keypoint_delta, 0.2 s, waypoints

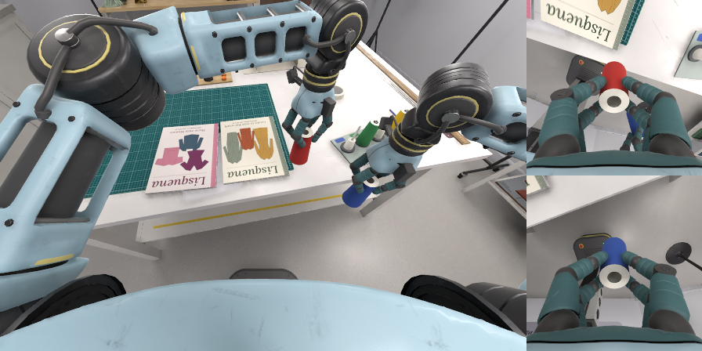R 247 362 211, 0 100 0, 100 0 -9, 16, tips 19 -16 131, 19 17 131, -19 18 130, -19 -18 130. L 102 317 321, 0 100 0, 87 0 49, 19, tips 18 17 130, 19 -18 130, -19 -18 130, -19 18 130. Base. Head 0 57. Camera 557, 0 84 54, 100 0 0

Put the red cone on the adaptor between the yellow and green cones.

R500500501515500498486500500t500507497i502484494m502486495r502518493 L500500500487500493514500508t500495498i503512496m502512495r502485494 B515446512
